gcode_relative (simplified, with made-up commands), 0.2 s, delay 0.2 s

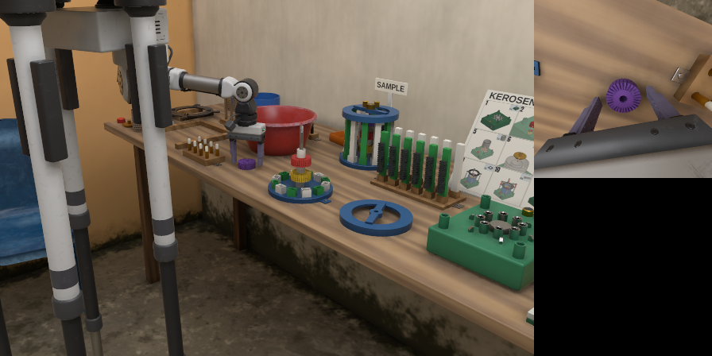R 603 -54 24, 0 0 -100, -22 98 0, 78. Base. Camera -674 -963 558, 78 51 -35, 55 -84 0

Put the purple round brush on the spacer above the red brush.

G91 G1 X0.0 Y0.0 Z0.0 A0.0 B0.0 C0.0 S15.5
